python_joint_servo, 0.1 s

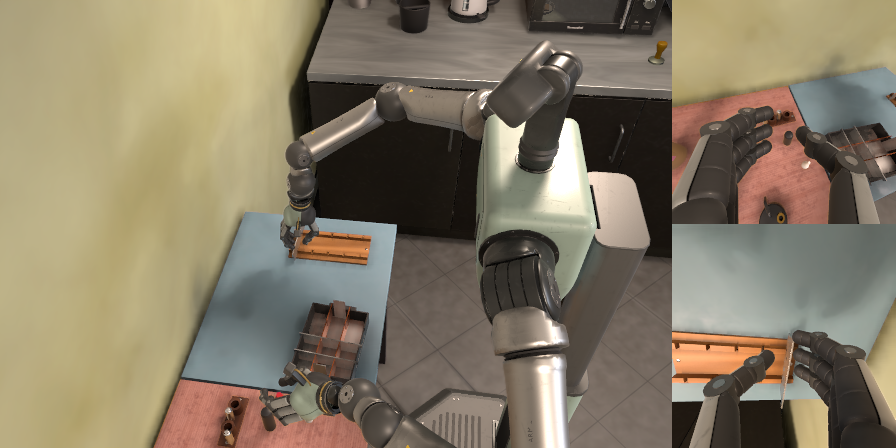R joints 70 39 -92 74 -65 -13 110, 605 -272 937, 12 3 -99, 97 21 12, 21, tips 0 -20 145, 23 18 146, 0 18 147, -23 19 146. L joints -29 61 12 133 -29 -29 158, 503 300 1112, 77 -27 -58, -33 -94 -1, 26, tips 0 23 145, 23 -21 146, 0 -21 146, -23 -21 146. Torso joints 918. Base. Camera 233 844 2208, 15 -68 -72, -98 -17 -5
right.servo_j([1.230, 0.680, -1.598, 1.286, -1.142, -0.228, 1.915])
right.gripper.move(0.021)
right.move_thumb(0.000, -0.020, 0.145)
right.move_index(0.023, 0.018, 0.146)
right.move_middle(0.000, 0.018, 0.147)
right.move_ring(-0.023, 0.019, 0.146)
left.servo_j([-0.503, 1.063, 0.201, 2.324, -0.512, -0.503, 2.766])
left.gripper.move(0.026)
left.move_thumb(0.000, 0.023, 0.145)
left.move_index(0.023, -0.021, 0.146)
left.move_middle(0.000, -0.021, 0.146)
left.move_ring(-0.023, -0.021, 0.146)
torso.move(0.918)
base.move(0.000, 0.000, 0.000)

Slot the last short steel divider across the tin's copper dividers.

right.servo_j([1.214, 0.672, -1.581, 1.182, -1.126, -0.221, 1.948])
right.move_thumb(0.000, -0.021, 0.145)
right.move_index(0.023, 0.019, 0.146)
right.move_middle(0.000, 0.019, 0.147)
left.gripper.move(0.027)
left.move_index(0.023, -0.020, 0.146)
